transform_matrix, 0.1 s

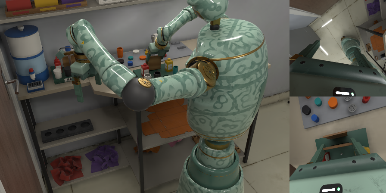R 449 -305 106, 39 -31 -87, -70 -71 -6, 79. L 412 411 324, 0 0 -100, 0 -100 0, 110. Base. Camera -135 1150 889, 34 -76 -56, -92 -39 -3
right matrix: 0.598 -0.699 0.391 0.449 -0.632 -0.712 -0.306 -0.305 0.493 -0.064 -0.868 0.106; gripper: 0.079
left matrix: 1.000 0.001 0.000 0.412 0.001 -1.000 -0.001 0.411 0.000 0.001 -1.000 0.324; gripper: 0.110
base: 0.000 0.000 0.000

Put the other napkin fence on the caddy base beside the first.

right matrix: 0.597 -0.700 0.392 0.450 -0.634 -0.711 -0.303 -0.309 0.491 -0.068 -0.869 0.102; gripper: 0.069
left matrix: 1.000 0.001 0.000 0.412 0.001 -1.000 0.000 0.410 0.000 0.000 -1.000 0.324
